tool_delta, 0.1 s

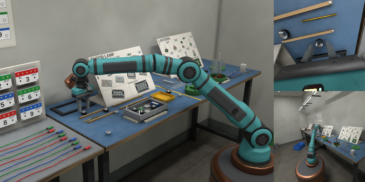R -280 693 1553, 0 100 0, -69 0 -73, 42. Base. Camera 730, 0 36 93, 100 -1 0

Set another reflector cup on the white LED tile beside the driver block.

R500500521500500500500 B500500500
